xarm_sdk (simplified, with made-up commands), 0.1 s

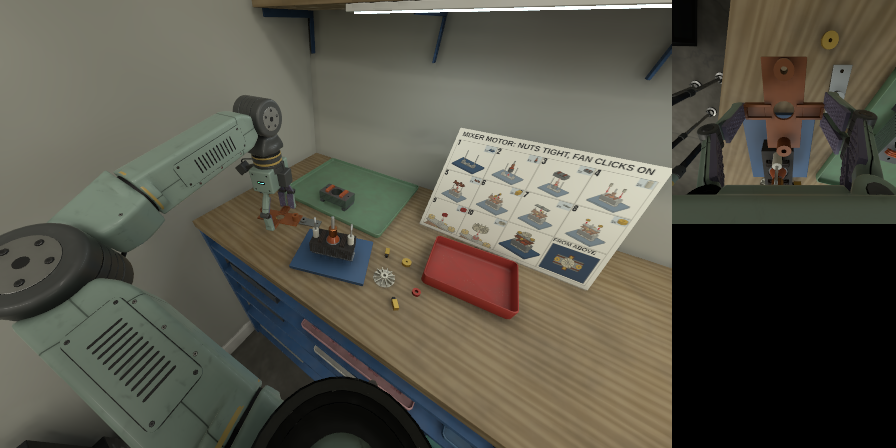R 695 180 968, -1 0 -100, 97 -24 -1, 88. Base. Head 3 42. Camera 239 4 1350, 74 4 -67, 5 -100 0
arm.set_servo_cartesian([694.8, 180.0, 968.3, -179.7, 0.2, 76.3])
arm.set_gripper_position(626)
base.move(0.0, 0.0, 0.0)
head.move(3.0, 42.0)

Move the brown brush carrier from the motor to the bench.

arm.set_servo_cartesian([699.0, 192.1, 919.7, -179.9, -0.1, 76.2])
arm.set_gripper_position(550)
base.move(-0.1, -0.1, 0.0)
